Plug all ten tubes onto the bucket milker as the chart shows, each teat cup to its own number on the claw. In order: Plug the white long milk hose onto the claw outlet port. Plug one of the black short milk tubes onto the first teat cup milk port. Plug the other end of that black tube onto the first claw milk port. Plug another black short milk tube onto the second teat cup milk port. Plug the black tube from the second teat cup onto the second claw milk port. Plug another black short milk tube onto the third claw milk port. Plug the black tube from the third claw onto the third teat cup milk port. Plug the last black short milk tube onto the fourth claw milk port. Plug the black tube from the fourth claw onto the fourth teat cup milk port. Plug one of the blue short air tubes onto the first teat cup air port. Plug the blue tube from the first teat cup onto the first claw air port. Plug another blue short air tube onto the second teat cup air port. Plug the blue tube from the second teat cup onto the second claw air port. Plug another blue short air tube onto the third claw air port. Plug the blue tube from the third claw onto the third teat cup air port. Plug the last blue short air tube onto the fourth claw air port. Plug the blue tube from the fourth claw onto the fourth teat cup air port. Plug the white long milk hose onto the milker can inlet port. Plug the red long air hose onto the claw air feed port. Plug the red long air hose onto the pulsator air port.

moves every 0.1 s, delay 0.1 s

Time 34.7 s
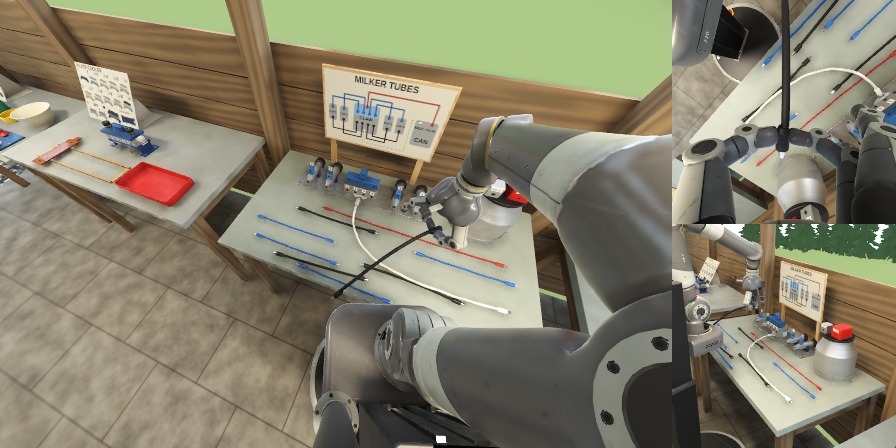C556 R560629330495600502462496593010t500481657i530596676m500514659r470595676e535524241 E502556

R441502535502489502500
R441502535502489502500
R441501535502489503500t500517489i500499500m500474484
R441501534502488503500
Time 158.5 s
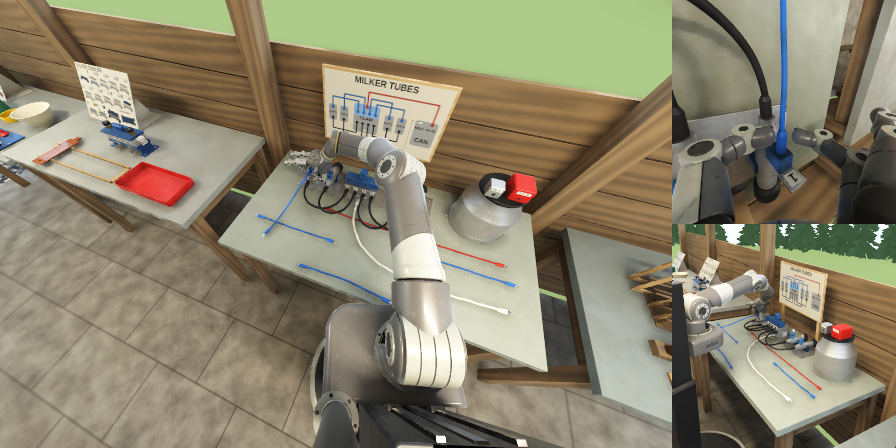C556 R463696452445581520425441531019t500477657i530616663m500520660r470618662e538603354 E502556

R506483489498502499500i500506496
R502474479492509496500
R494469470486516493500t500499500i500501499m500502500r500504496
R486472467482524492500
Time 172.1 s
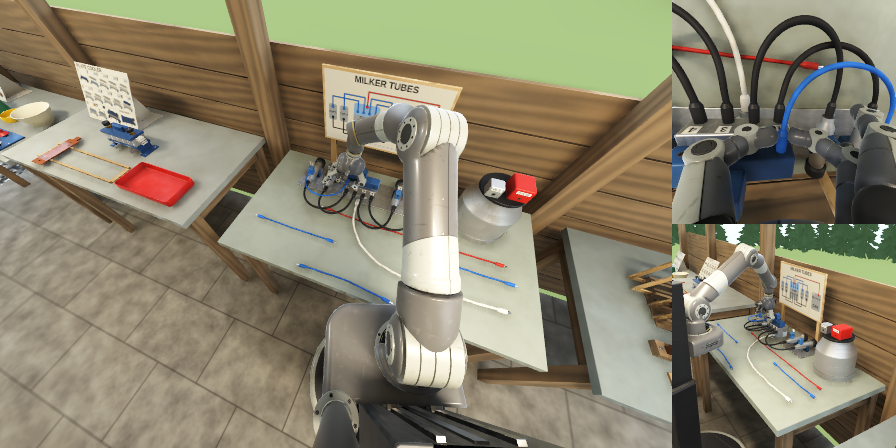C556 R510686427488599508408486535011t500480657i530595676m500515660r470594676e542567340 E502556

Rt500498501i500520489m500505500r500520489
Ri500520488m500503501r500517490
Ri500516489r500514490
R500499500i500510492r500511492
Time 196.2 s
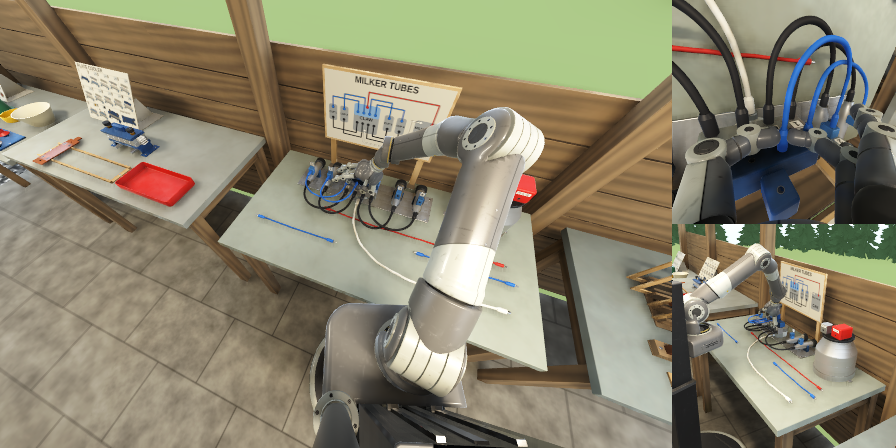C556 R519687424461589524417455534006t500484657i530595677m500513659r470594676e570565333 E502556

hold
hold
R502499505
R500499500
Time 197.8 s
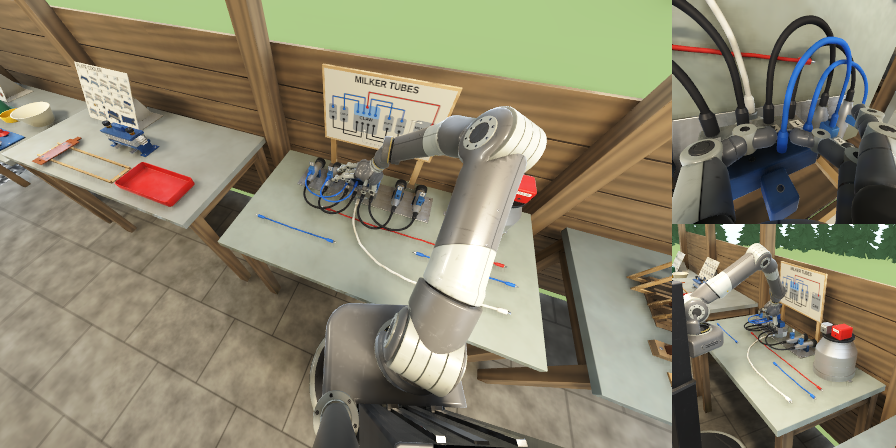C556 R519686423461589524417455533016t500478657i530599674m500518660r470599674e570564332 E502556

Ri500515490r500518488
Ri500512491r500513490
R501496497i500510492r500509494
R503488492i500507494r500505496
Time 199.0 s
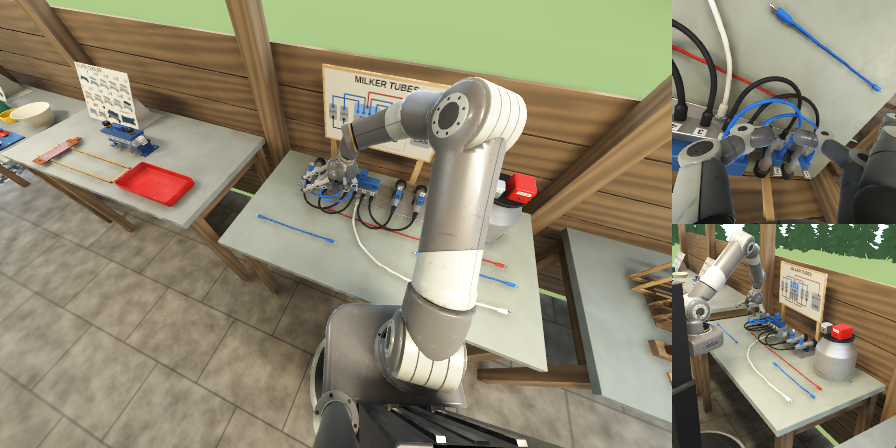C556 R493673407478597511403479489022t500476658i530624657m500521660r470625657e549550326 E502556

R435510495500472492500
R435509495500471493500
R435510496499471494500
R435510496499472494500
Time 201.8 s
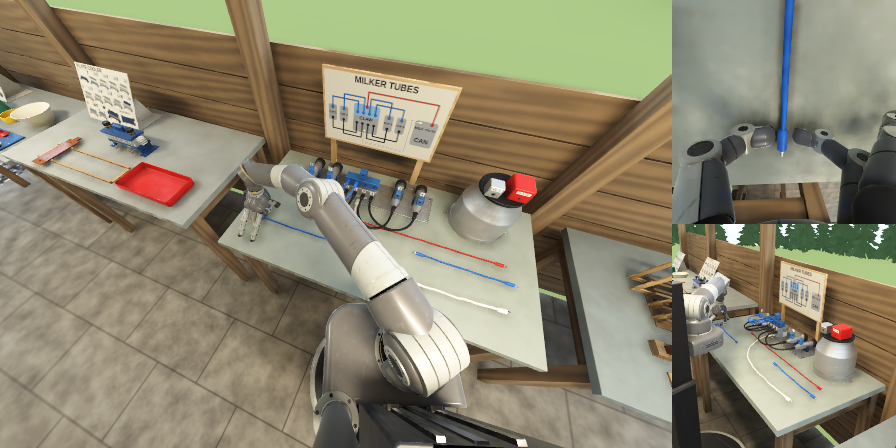C556 R412716402489599497462493408018t500478657i530624657m500520660r470625657e487612342 E502556

Rt500503501m500495501
R500501499t500503501
Rm500495500
Rt500501499m500495497r500499501
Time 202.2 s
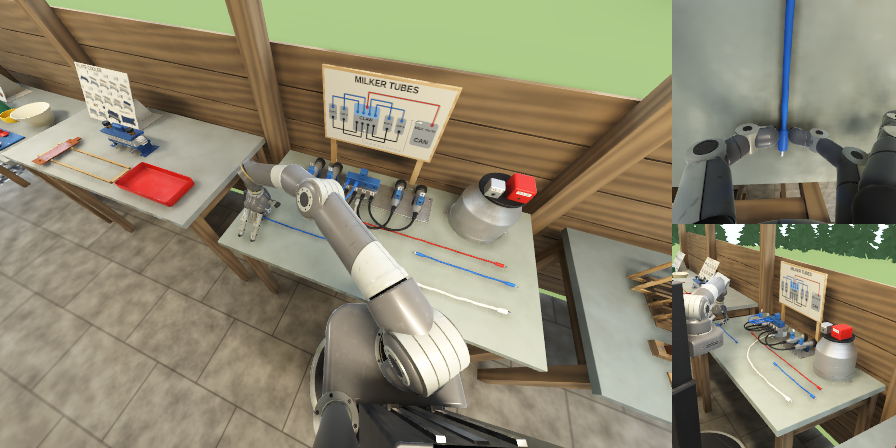C556 R412716402489599497462493408010t500482658i530624657m500515661r470625657e487612342 E502556

Rt500507495i500497503m500484490r500494505
Rt500514491i500493506m500476483r500493506
Rt500516490i500493506m500474482r500492506
R500499499t500517491i500492506m500474483r500492506
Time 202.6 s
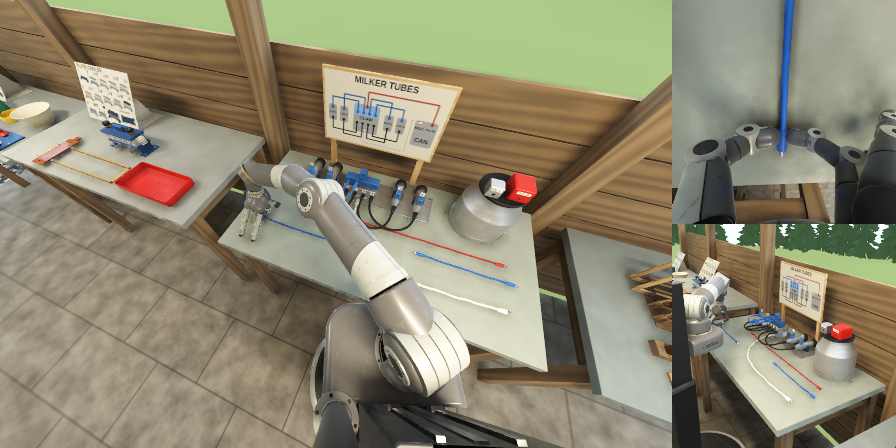C556 R412716402489599497462493408006t500483656i530622660m500512659r470620661e487612342 E502556

R500492500i500492506r500492506
R500484500i500492506r500492505
R500477500t500516490i500492505r500492505
R501476500i500493504r500492505
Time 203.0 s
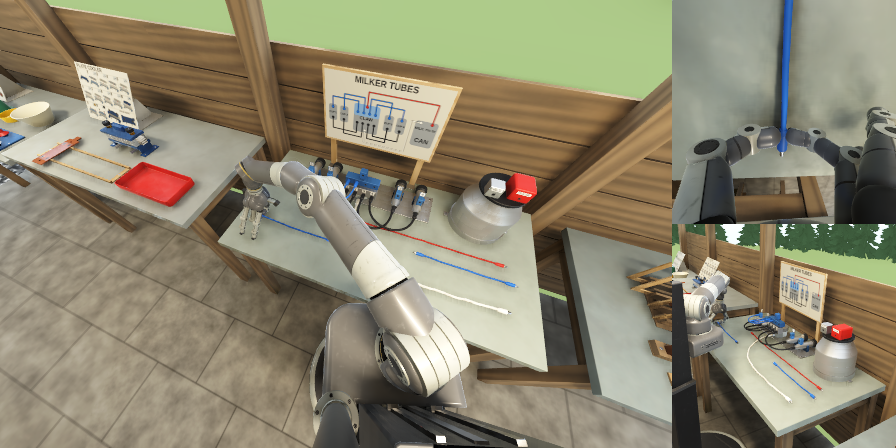C556 R412713402489599497463493408005t500484657i530612667m500512659r470610668e488609342 E502556

R501484500i500495503r500492505
Ri500494503r500492504
R500500500
Ri500495502r500495502
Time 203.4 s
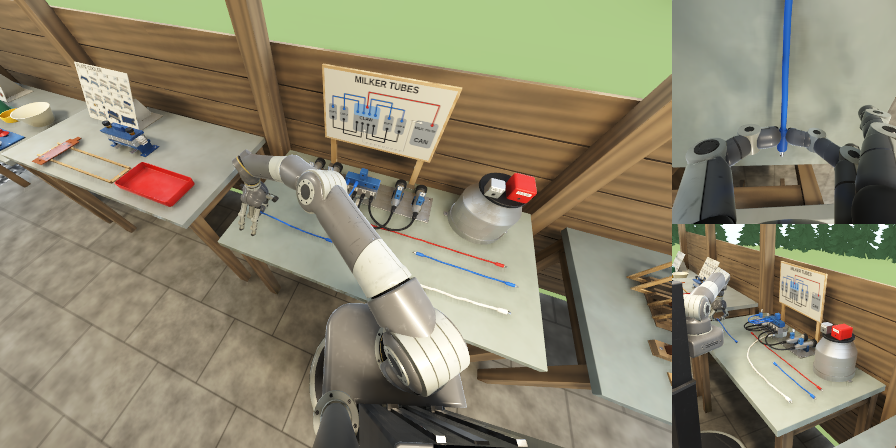C556 R412706402489599497462493408005t500484657i530602673m500512659r470599674e489605342 E502556

Ri500495502r500496502
R500498500i500495502
R500490500501500500500
R499478500501501500500
R499462501502501500500e507477498
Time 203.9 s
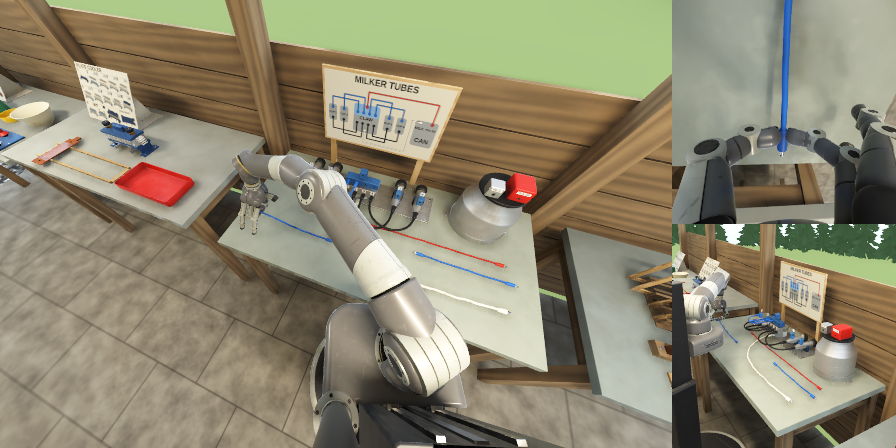C556 R412705402489599497463493408005t500484657i530596676m500512659r470594676e489603341 E502556

R499450501503501500500
R499440501503502500500
R498435500503502500500
R497433500503502500500
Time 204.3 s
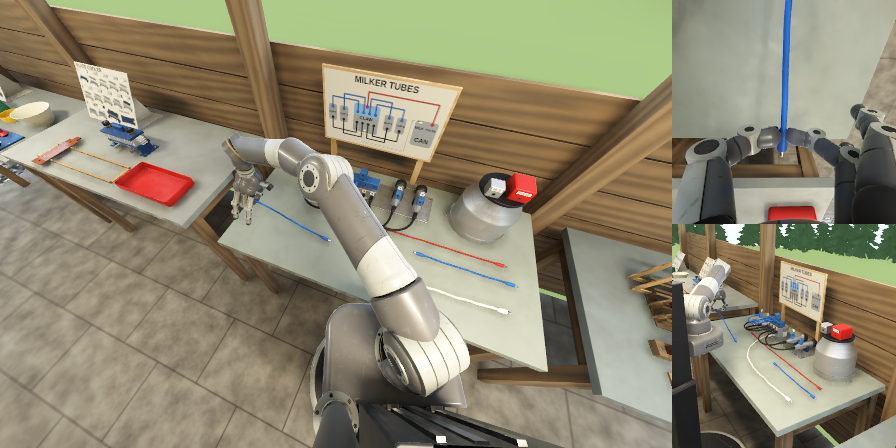C556 R411684403489599502460497408005t500484657i530595676m500512659r470594677e492590340 E502556

R497434500503502500500
R498434500503502500500
R501434500503503500500
R511437497503507500500
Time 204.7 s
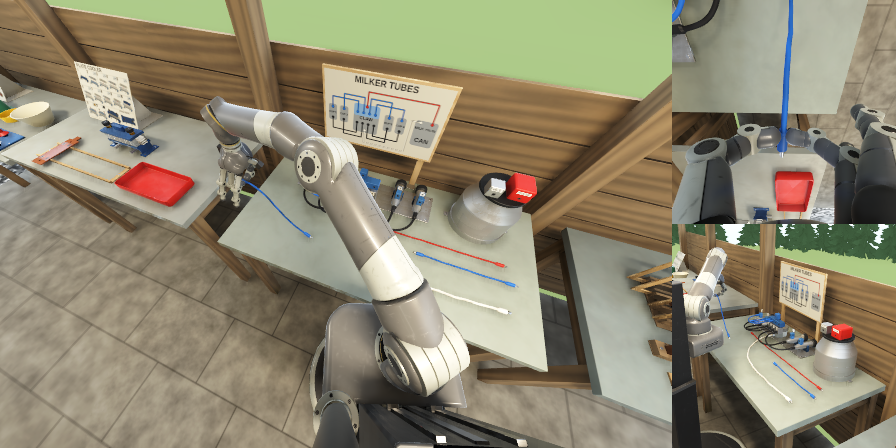C556 R410655403488599508458502409005t500484657i530595676m500512659r470594677e493576334 E502556

R522443492502512501500
R537460487499517503500
R547478484497520503500
R554491482496523503500e547459480
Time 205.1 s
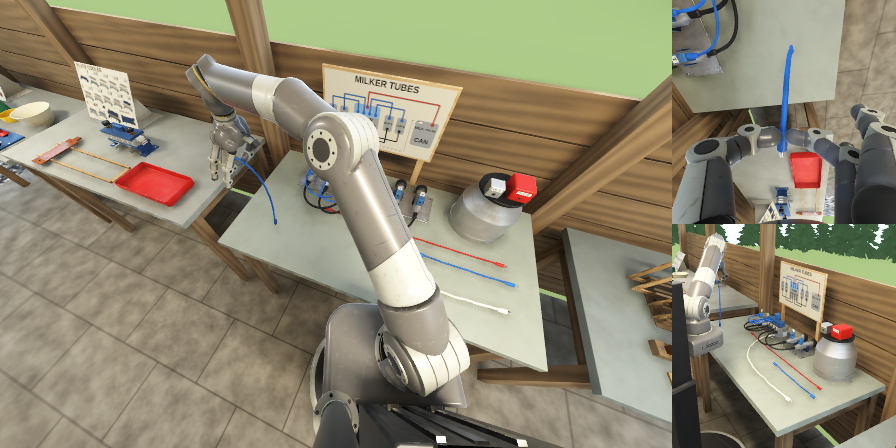C556 R419631400487598513443503418005t500484657i530595676m500512659r470594677e502558326 E502556

R559498479495525504500
R563502477494526504500
R564502477494527504500
R563502477494527503500
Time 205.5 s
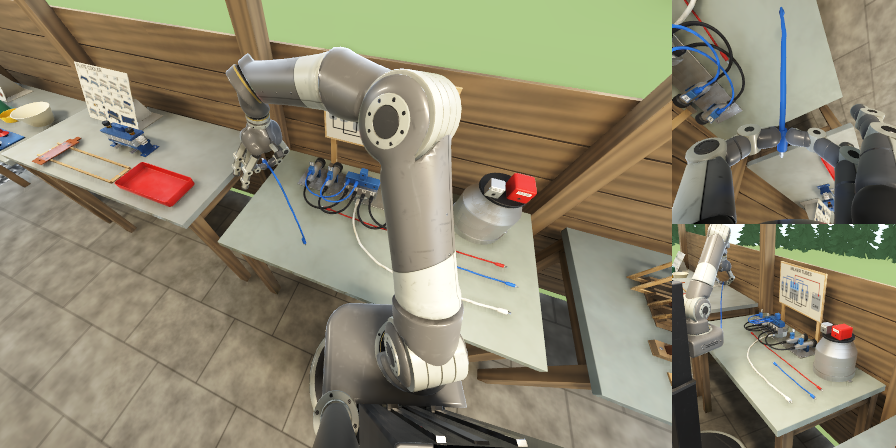C556 R444629391486598512417494445005t500484657i530595676m500512659r470594677e522540314 E502556

R563502478493527503500
R563503478493527503500
R564503478493527503500
R563504480494526504500
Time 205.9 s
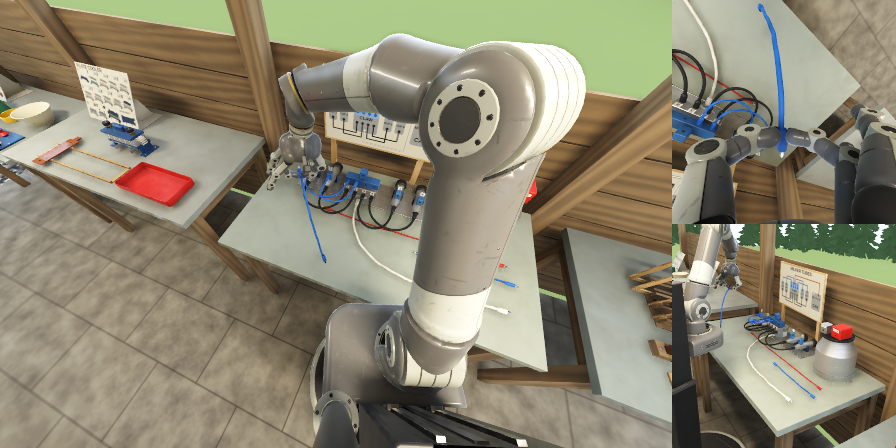C556 R472630381484598510402486485005t500484657i530595676m500512659r470594677e534529295 E502556

R564507485494525505500
R562516497494523506500
R557526511496519508500
R546535527498513509500
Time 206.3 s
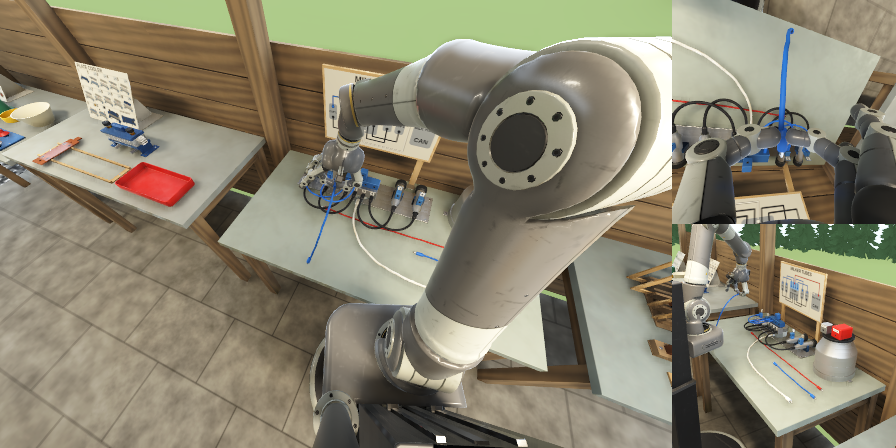C556 R500634375479597510405478524005t500484657i530595676m500512659r470594677e539525282 E502556

R534539538501507509500
R525542545503502509500
R520543547504500510500
R518545545505500510500
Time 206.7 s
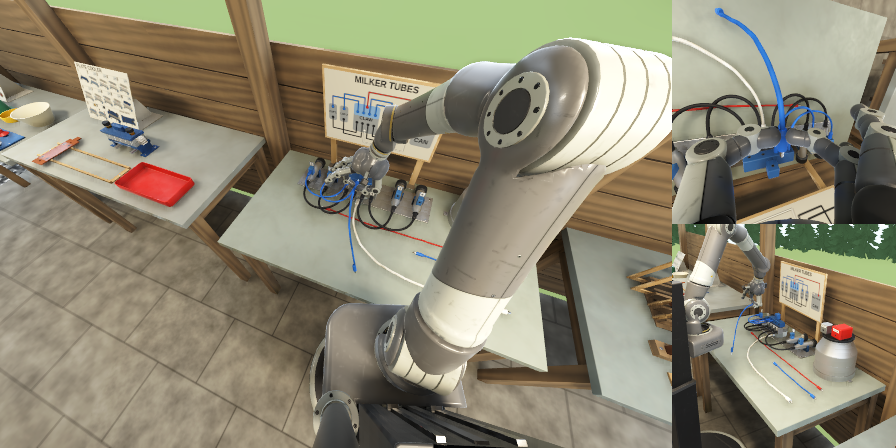C556 R515648387469594512413466536005t500484657i530595676m500512659r470594677e550531299 E502556

R517546542506501510500
R514547536506501508500
R511548527507502505500
R507543518507503502500
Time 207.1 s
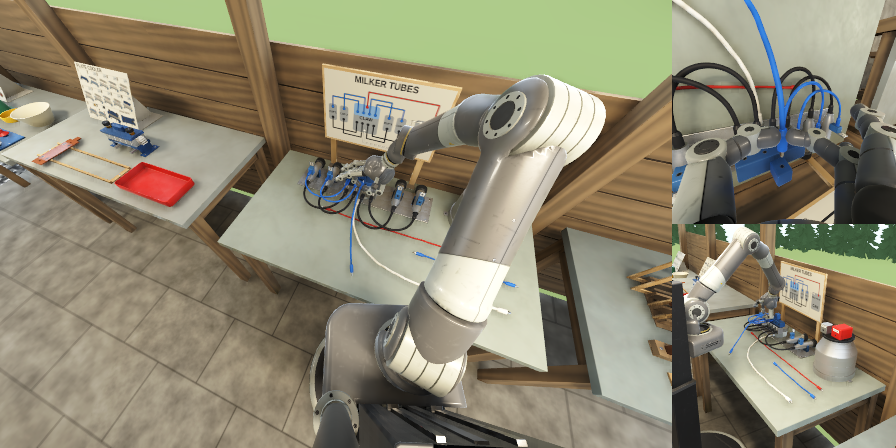C556 R522668405455588518419452534005t500484657i530595676m500512659r470594677e566548319 E502556

R504532510506503500500
R501518504505502499500
R499507501
hold
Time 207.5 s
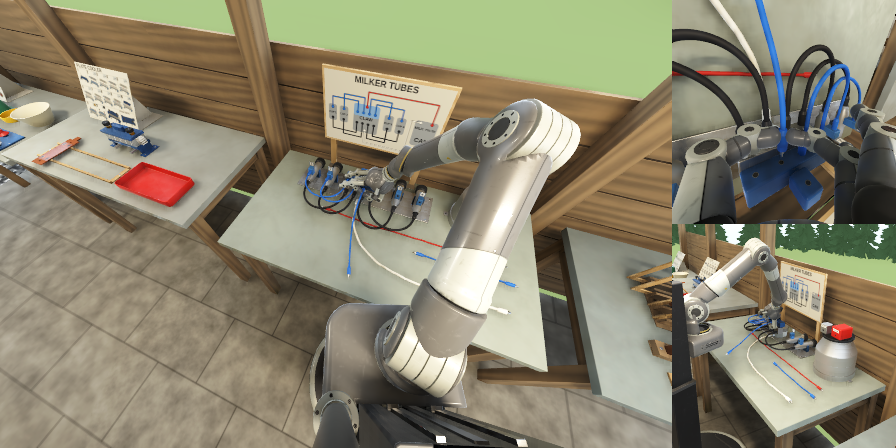C556 R526686412454585526422447533005t500484657i530595676m500512659r470594677e573558325 E502556

hold
hold
hold
hold
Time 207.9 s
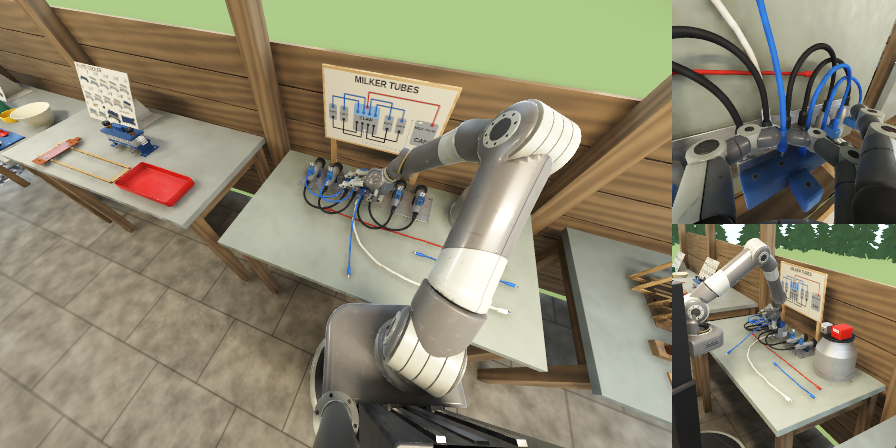C556 R526686413454585527422447532005t500484657i530595676m500512659r470594677e573558325 E502556

R500500500
hold
hold
R502500504
R503500508499500500500
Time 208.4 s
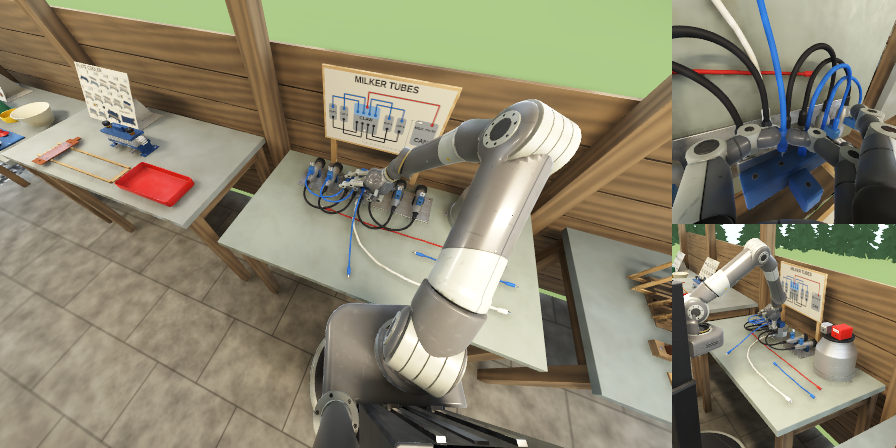C556 R526686413454585527421447532005t500484657i530595676m500512659r470594677e573558325 E502556

R503500508
R503500507
R502500506
R502499506
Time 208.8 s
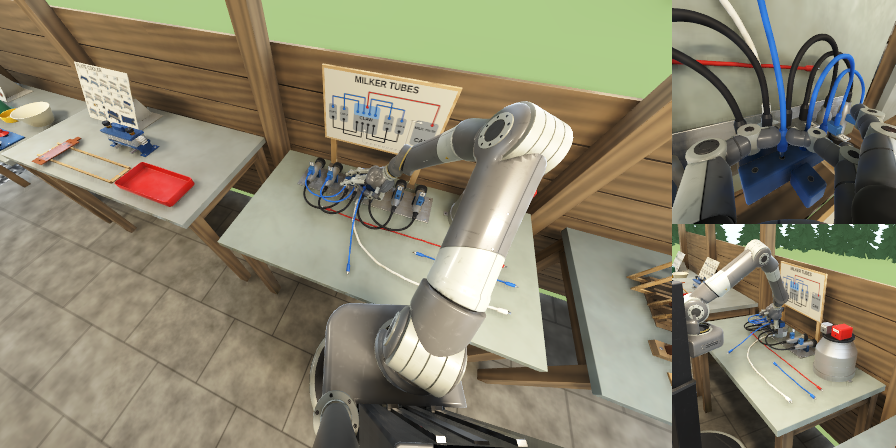C556 R527686416454585527421447533005t500484657i530595676m500512659r470594677e573560327 E502556

R502500505
R502500504
R503499506
R504499508
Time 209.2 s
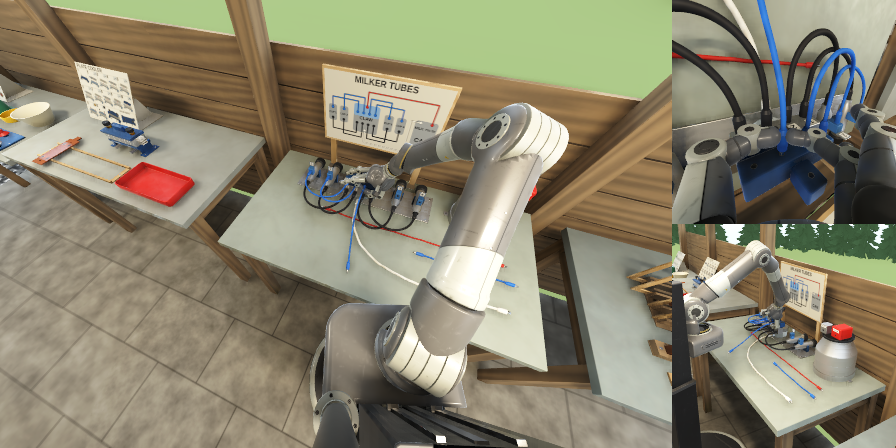C556 R528686418454585526421447533005t500484657i530595676m500512659r470594677e573561328 E502556

R504499509
R504498509
R506497511
R506498513501500500500
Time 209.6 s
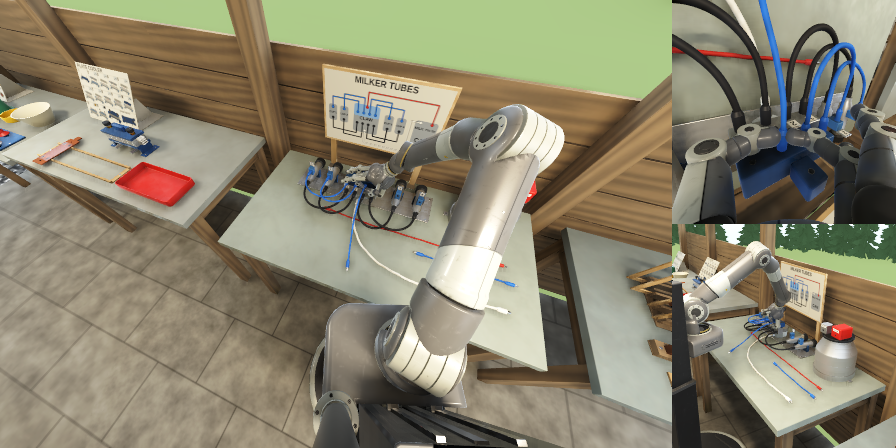C556 R528686420454585526422447533005t500484657i530595676m500512659r470594677e573562329 E502556

R505498511m500473481
hold
hold
hold
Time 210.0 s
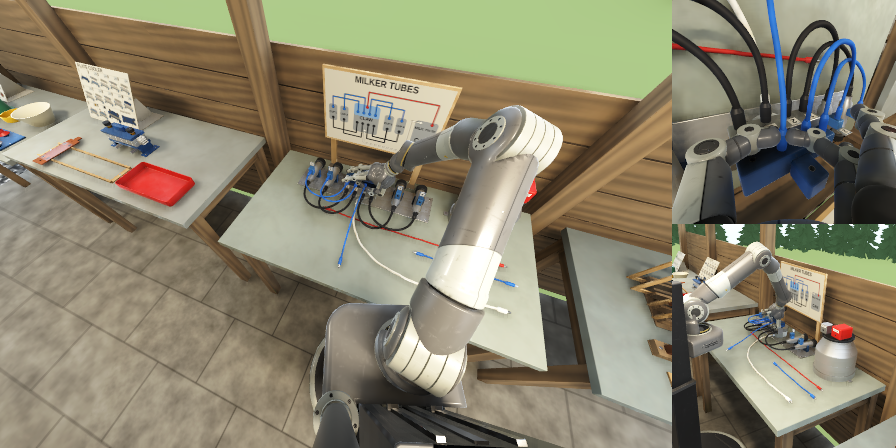C556 R529686421454585526422447533005t500484657i530595676m500512659r470594677e573562330 E502556

hold
hold
hold
hold
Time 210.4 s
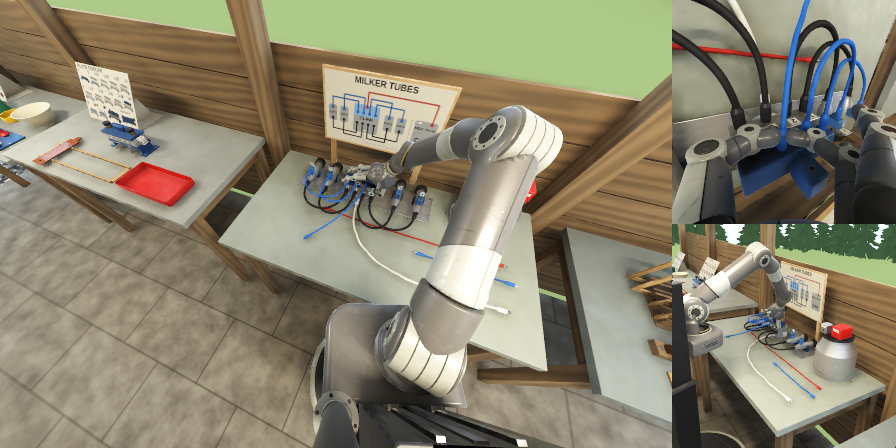C556 R529686421454585526422447533005t500484657i530595676m500512659r470594677e573562330 E502556

hold
hold
hold
hold
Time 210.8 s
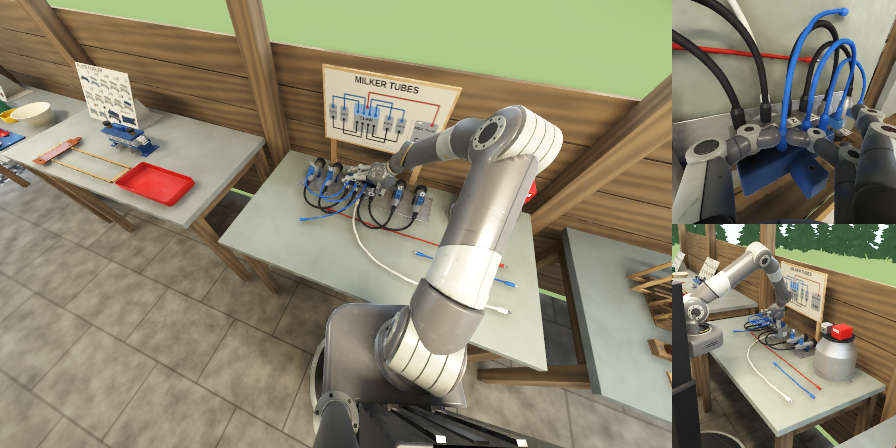C556 R529686421454585526422447533005t500484657i530595676m500512659r470594677e573562330 E502556

hold
hold
hold
R505498509
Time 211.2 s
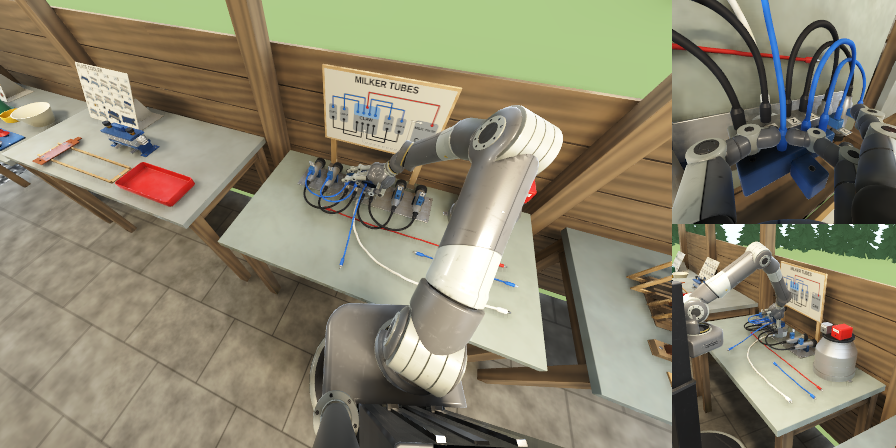C556 R529686421454585526422447533005t500484657i530595676m500512659r470594677e573562330 E502556

R503499504
R500499500
R500499498
R499499497
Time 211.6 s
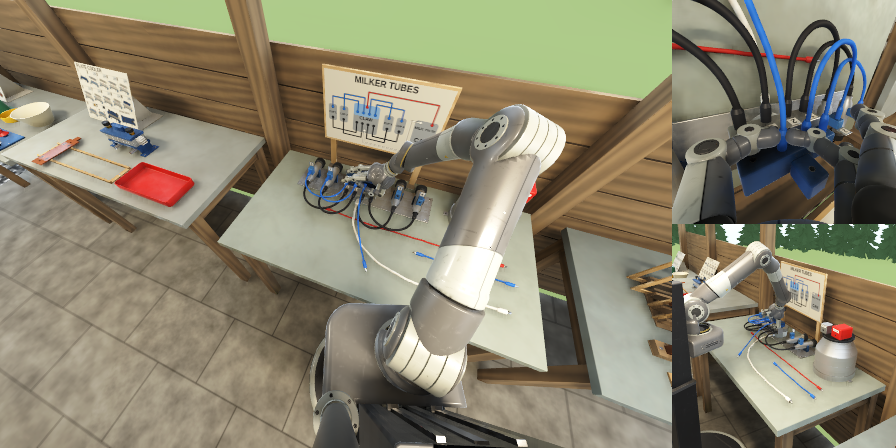C556 R528686420454585527422447532005t500484657i530595676m500512659r470594677e573562328 E502556

hold
hold
hold
hold
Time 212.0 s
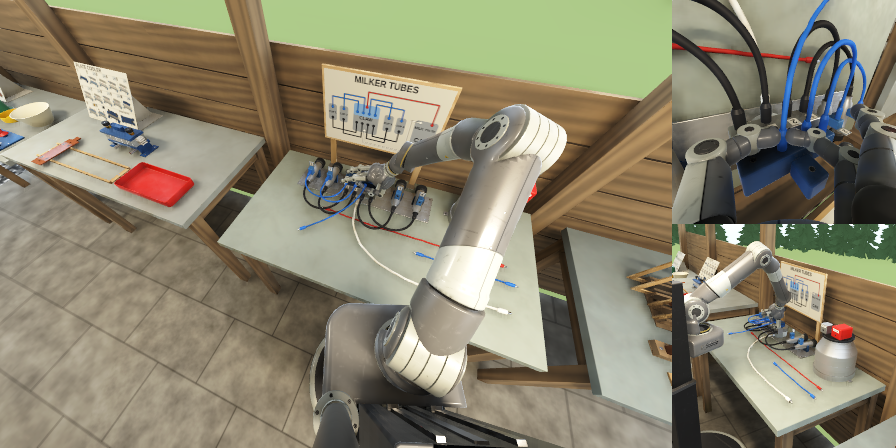C556 R528686420454585527422447532005t500484657i530595676m500512659r470594677e573561328 E502556

hold
hold
hold
hold
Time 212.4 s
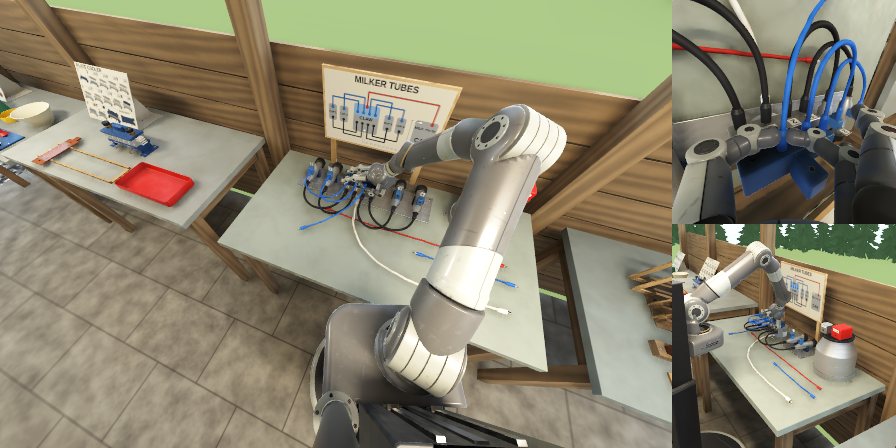C556 R528686420454585527422447532005t500484657i530595676m500512659r470594677e573562328 E502556

hold
hold
hold
hold
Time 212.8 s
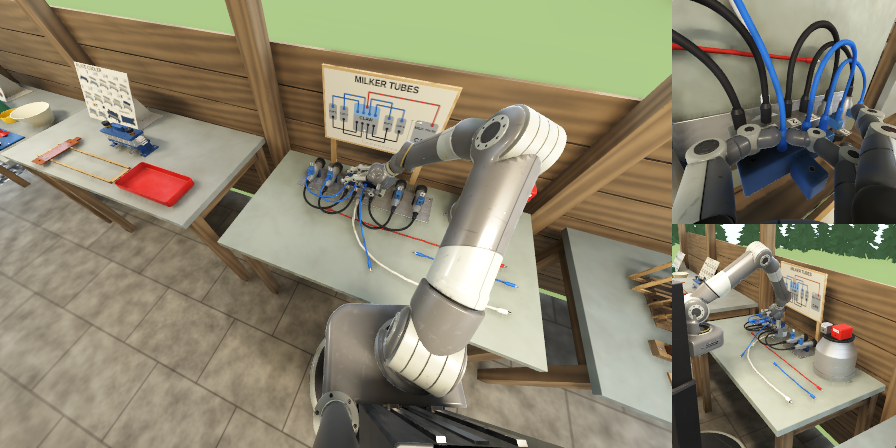C556 R528686420454585527422447532005t500484657i530595676m500512659r470594677e573562328 E502556

hold
hold
hold
hold
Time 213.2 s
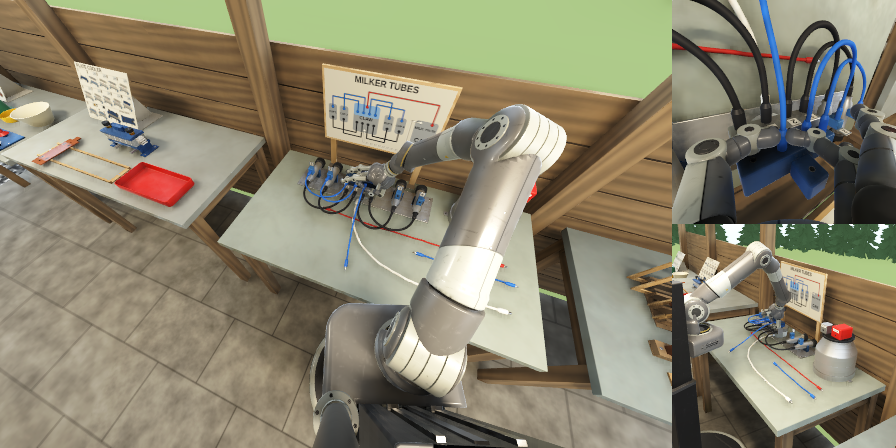C556 R528686420454585527422447532005t500484657i530595676m500512659r470594677e573562328 E502556

hold
hold
hold
hold
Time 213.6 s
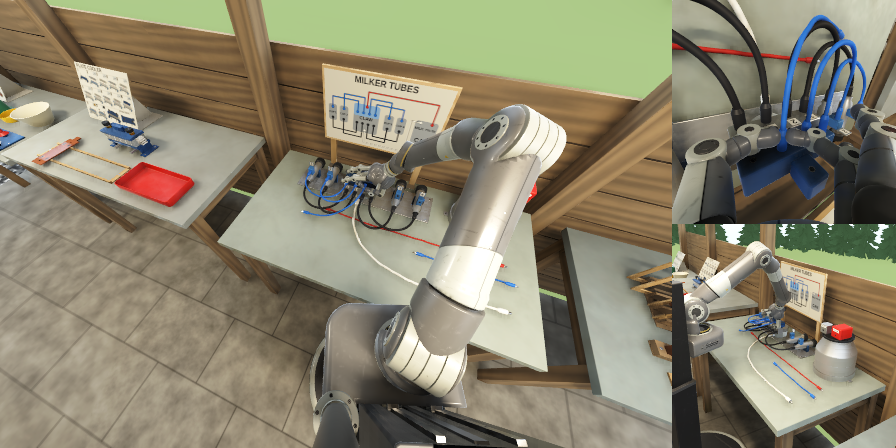C556 R528686420454585527422447532005t500484657i530595676m500512659r470594677e573562328 E502556

hold
hold
hold
hold
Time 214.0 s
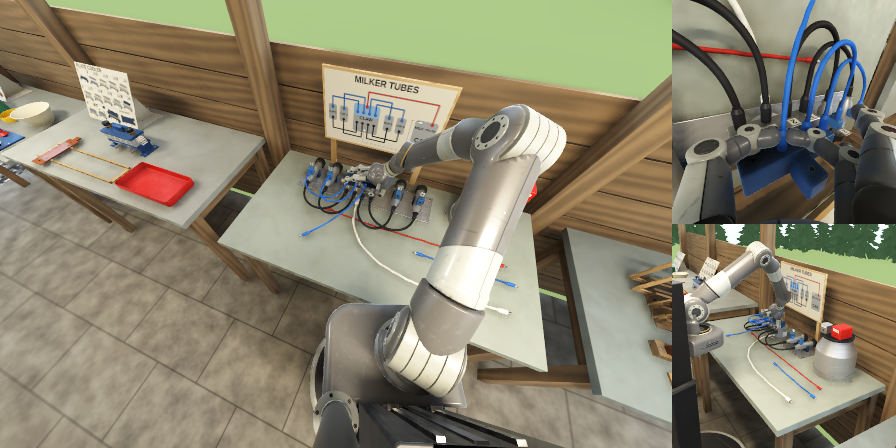C556 R528686420454585527422447532005t500484657i530595676m500512659r470594677e573562328 E502556

hold
hold
hold
hold
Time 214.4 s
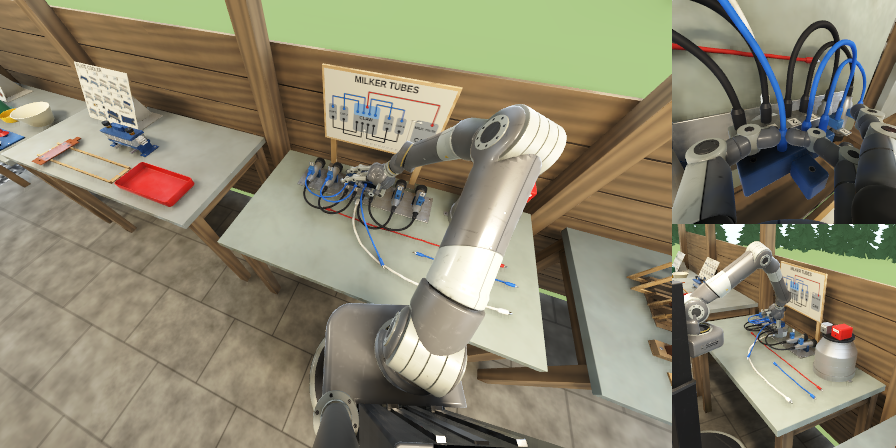C556 R528686420454585527422447532005t500484657i530595676m500512659r470594677e573562328 E502556

hold
hold
hold
hold
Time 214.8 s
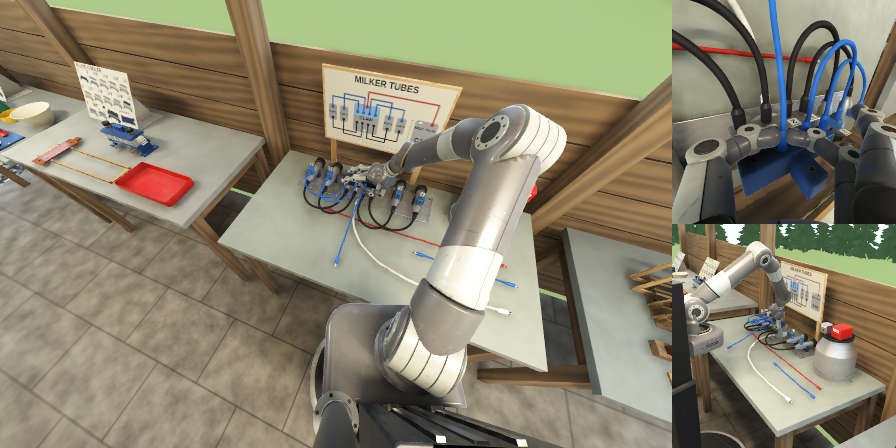C556 R528686420454585527422447532005t500484657i530595676m500512659r470594677e573562328 E502556

hold
hold
hold
hold
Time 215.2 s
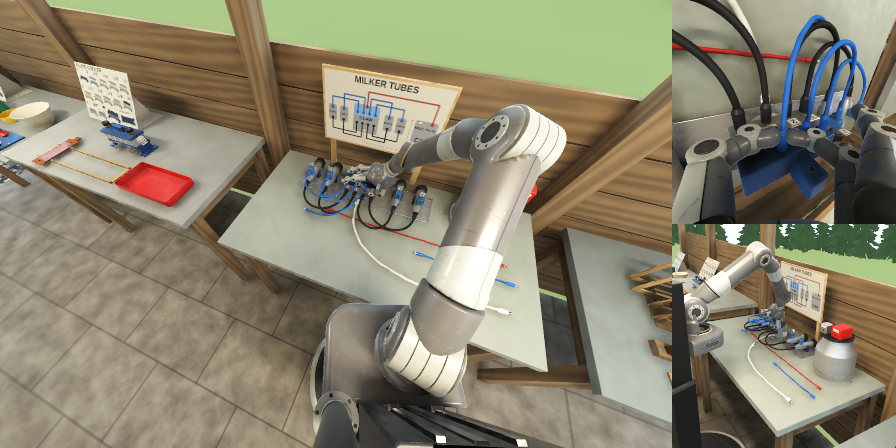C556 R528686420454585527422447532005t500484657i530595676m500512659r470594677e573562328 E502556

hold
hold
hold
hold
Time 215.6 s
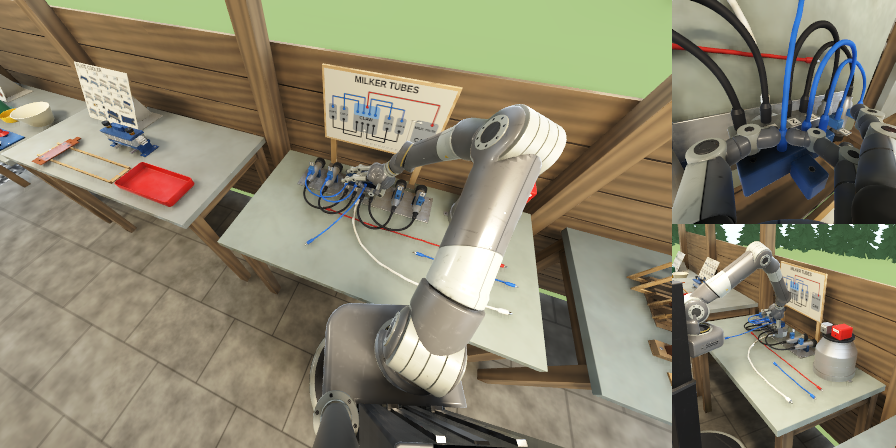C556 R528686420454585527422447532005t500484657i530595676m500512659r470594677e573562328 E502556

hold
hold
hold
Rt500508496m500485492
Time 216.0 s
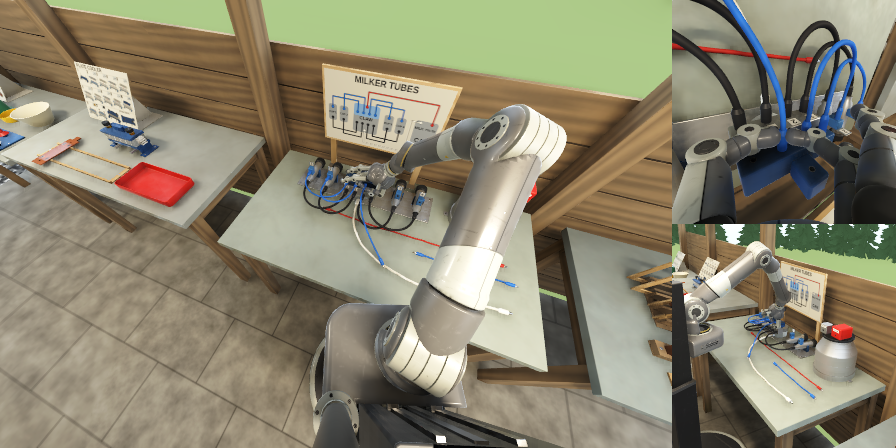C556 R528686420454585527422447532005t500484657i530595676m500512659r470594677e573562328 E502556

Rt500501500m500499500
Rt500499500m500501500
Rt500498499m500502499
Rt500496499m500503499
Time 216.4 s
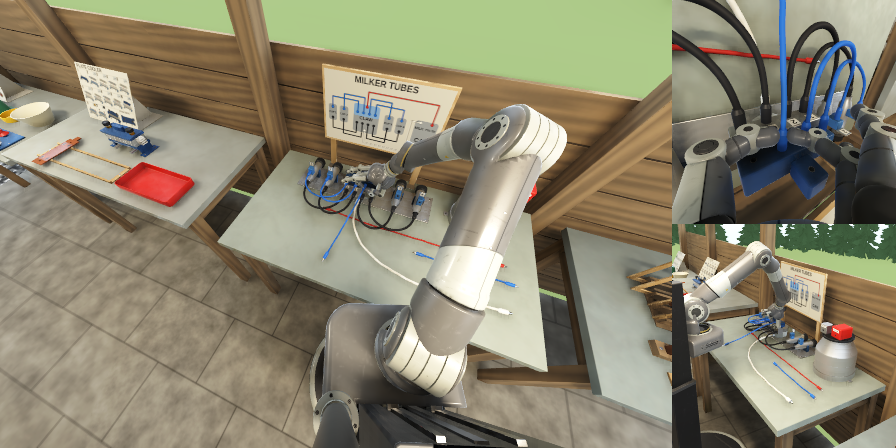C556 R528686420454585527422447532008t500482658i530595676m500514660r470594677e573561328 E502556

Rt500494500i500508496m500506500r500509496
Ri500516491r500517491
Rt500498501i500517490r500517490
Rt500500501i500516490r500516489
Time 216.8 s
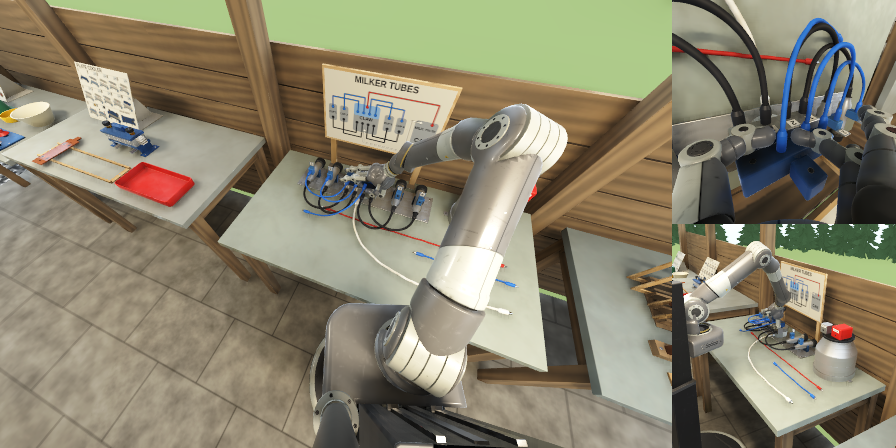C556 R528686419454585527422447532019t500477657i530606670m500519660r470606671e573561328 E502556

Ri500512492r500514489
R502495497i500510492r500511491
R505487491i500506495
R504477481498500497500
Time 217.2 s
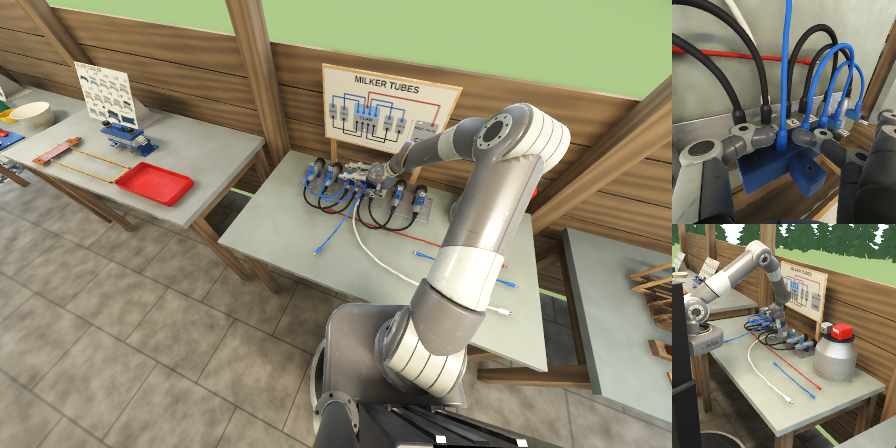C556 R529684418454585527422447532019t500477658i530622660m500520660r470622659e573561327 E502556

R499469469495501492500i500502498r500502499
R502468459492503489500
R515473451489506488500
R532482447488509489500
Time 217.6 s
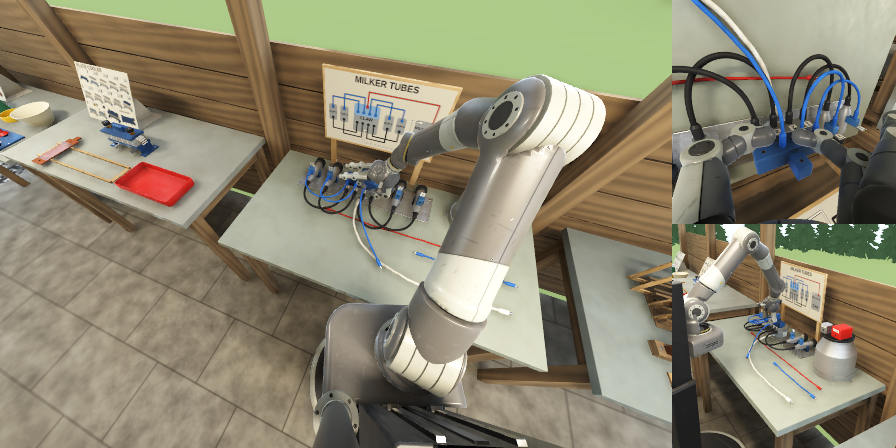C556 R531672404465591521417459539019t500477658i530624657m500520660r470625657e564546317 E502556

R542491448489511491500
R545496449491511492500
R547498450491512492500
R548498450491512492500
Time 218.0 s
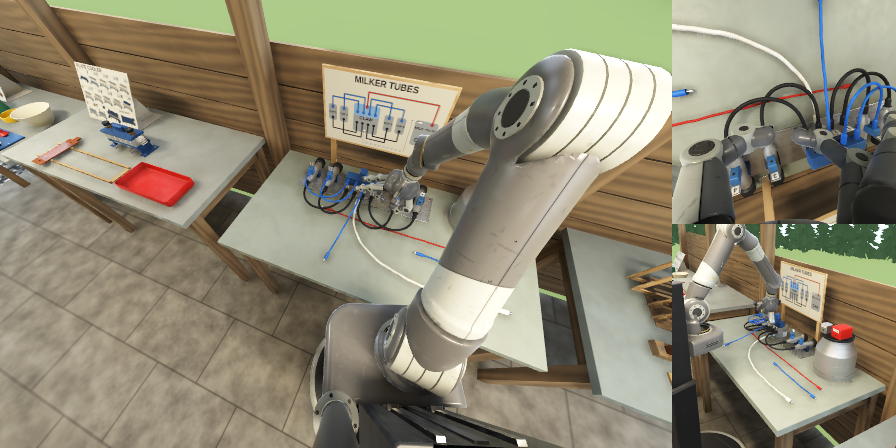C556 R549668380480597513421476557019t500477658i530624657m500520660r470625657e555534302 E502556

R548498450492512491500
R546498452492512491500
R542498455493512492500
R536499462494510493500
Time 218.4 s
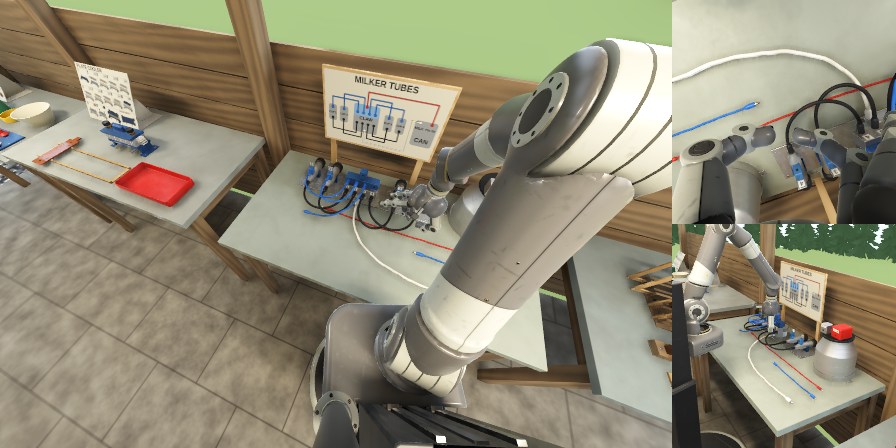C556 R569667359493600505432492572019t500477658i530625657m500520660r470625657e552528291 E502556

R527499472496507495500
R516499483497504496500
R507500492
hold
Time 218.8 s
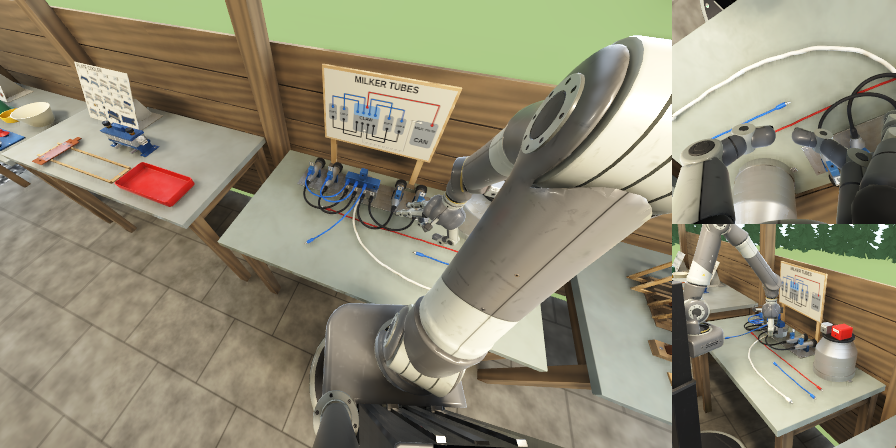C556 R579667348500600501438499579019t500477658i530625657m500520660r470625657e551527285 E502556

hold
hold
hold
hold
